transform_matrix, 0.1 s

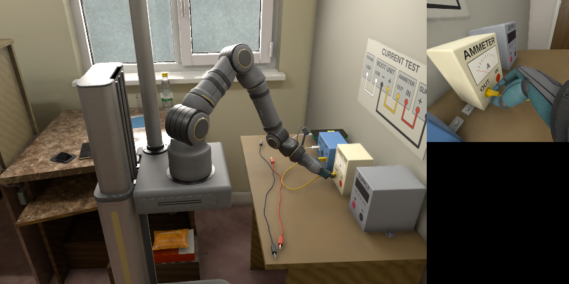R 531 50 36, 81 7 -59, 6 -100 -3, 6, tips 9 26 104, 14 51 105, 5 38 53. Base. Camera 78 -905 693, 5 88 -47, 100 -7 -3
matrix: 0.586 0.065 0.808 0.531 0.010 -0.997 0.073 0.050 0.810 -0.034 -0.585 0.036; gripper: 0.006; thumb: 0.009 0.026 0.104; index: 0.014 0.051 0.105; middle: 0.005 0.038 0.053
base: 0.000 0.000 0.000

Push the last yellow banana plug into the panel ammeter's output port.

matrix: 0.589 0.026 0.807 0.512 -0.015 -0.999 0.043 0.042 0.808 -0.038 -0.588 0.055; gripper: 0.021; thumb: 0.011 0.014 0.104; index: 0.013 0.065 0.105; middle: 0.005 0.036 0.057
